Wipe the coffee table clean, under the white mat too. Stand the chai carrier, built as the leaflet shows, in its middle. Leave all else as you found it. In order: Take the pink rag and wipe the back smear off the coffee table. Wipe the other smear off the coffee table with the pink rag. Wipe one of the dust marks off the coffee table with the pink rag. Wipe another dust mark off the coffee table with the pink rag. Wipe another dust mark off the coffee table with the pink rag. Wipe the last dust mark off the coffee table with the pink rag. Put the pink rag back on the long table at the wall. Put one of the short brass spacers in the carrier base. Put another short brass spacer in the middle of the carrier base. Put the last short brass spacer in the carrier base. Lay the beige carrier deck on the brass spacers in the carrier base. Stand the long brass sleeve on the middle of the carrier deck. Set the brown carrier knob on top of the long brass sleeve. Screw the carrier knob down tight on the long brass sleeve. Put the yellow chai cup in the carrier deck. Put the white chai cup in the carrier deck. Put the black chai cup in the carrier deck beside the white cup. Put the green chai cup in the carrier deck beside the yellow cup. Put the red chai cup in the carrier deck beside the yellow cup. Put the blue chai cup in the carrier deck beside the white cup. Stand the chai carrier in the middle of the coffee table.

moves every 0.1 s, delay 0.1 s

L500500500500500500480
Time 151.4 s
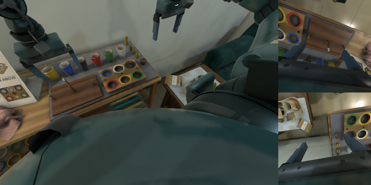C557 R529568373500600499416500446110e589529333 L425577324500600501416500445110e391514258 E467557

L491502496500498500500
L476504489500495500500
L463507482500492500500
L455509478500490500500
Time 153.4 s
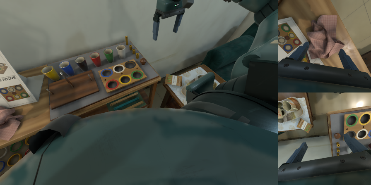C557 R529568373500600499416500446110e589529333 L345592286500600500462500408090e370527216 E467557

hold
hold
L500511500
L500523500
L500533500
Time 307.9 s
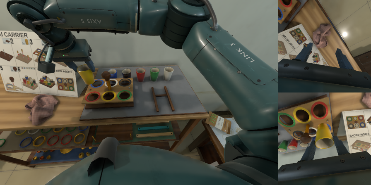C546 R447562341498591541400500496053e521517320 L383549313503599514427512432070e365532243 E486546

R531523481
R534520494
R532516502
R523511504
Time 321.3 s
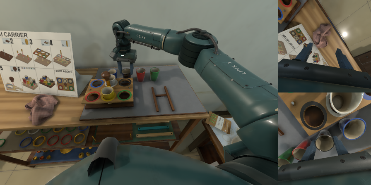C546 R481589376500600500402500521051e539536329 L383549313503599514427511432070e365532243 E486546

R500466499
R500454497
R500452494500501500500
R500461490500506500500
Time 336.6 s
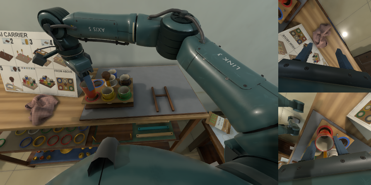C546 R446575334500600500426500567051e520524322 L383549313503599514427511432070e365532242 E486546

hold
R500508500
R500517500
R501521501
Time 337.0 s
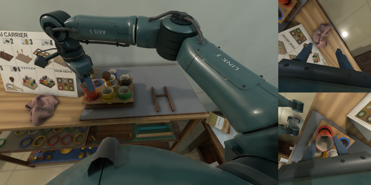C546 R446577334500600500426500567051e520525322 L383549313503599514427511432070e365532243 E486546

R500520501
R500517500
R500512499
hold
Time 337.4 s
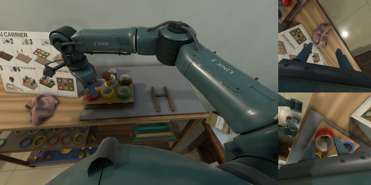C546 R446586334500600500426500567051e520530323 L383549313503599514427511432070e365532242 E486546

hold
hold
R500502501500500499510
hold
hold
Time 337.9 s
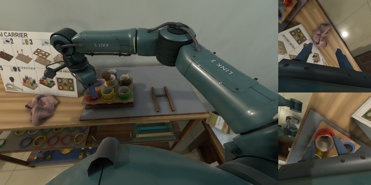C546 R446587334500600500426500567060e520530323 L383549313503599514427511432070e365532242 E486546

hold
R500490500
R500475500
R501462503
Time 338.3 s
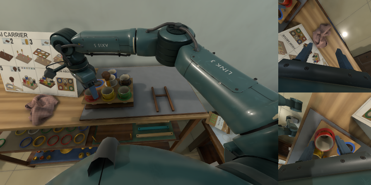C546 R446585334500600500426500567061e520530323 L383549313503599514427511432070e365532242 E486546

R504455509
R506459517501497499509
R509471523503491498500
R511482530505486497500
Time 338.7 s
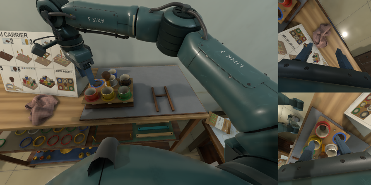C546 R448567338501600501425500566063e519521321 L383549313503599514427511432070e365532243 E486546

R514490537506484497500
R515496541507484497500
R516500544507483497500
R514504541507483497500
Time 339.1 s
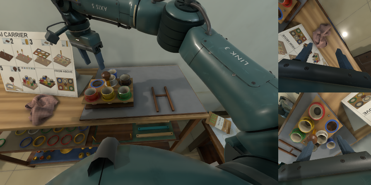C546 R455562356504599511410499544070e520519320 L383549313503599514427511432070e365532242 E486546

R513510537507483497500
R511519531505486497500
R509532526503492498500
R505537517
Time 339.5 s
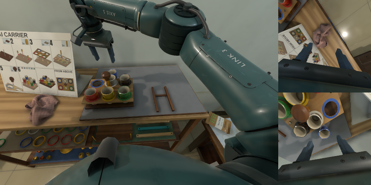C546 R460566370505598519403500524070e521522322 L383549313503599514427511432070e365532243 E486546

R503536508
R501526502
R500511500
hold
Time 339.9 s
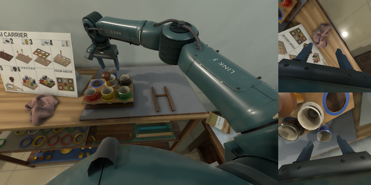C546 R461582375505598520402500522070e522530324 L383549313503599514427511432070e365532242 E486546

hold
hold
R500507501
R500514501
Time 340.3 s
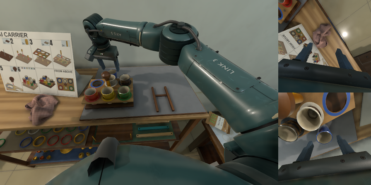C546 R461582375505598520402500522070e522530324 L383549313503599514427511432070e365532242 E486546

R501516502
R501514502500499500460
R501510501500499500460
R500505500500500500460
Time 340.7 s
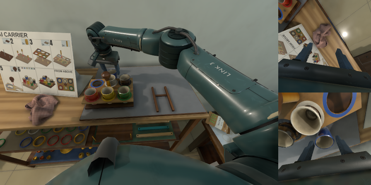C546 R462589375505598520402500521060e522533324 L383549313503599514427511432070e365532242 E486546

R500501500500501500460
R500501500500500500490
R500501500500500500490
R500501500500500500490
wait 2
R500484500
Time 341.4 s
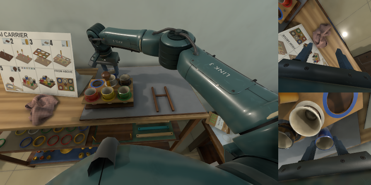C546 R462589376505598520402500521051e522534324 L383549313503599514427511432070e365532243 E486546

R500467500
R499453499
R498450497500499500500
R496456495500495500500
